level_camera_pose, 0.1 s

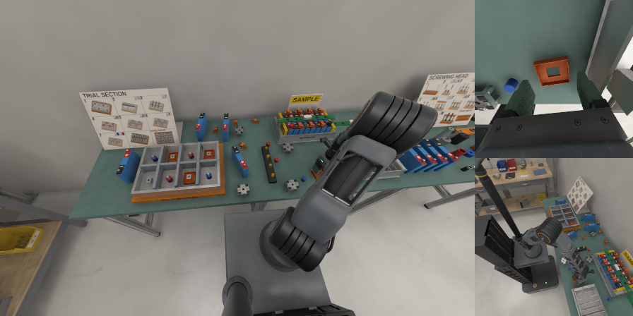R 417 664 393, 1 100 1, 96 -1 28, 72. Base. Head -5 56. Camera 718, 0 83 56, 100 0 0
R604666348501600501596499528072 B500500500 E500500

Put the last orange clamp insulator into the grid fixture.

R604670348500600500596499528072 E500499
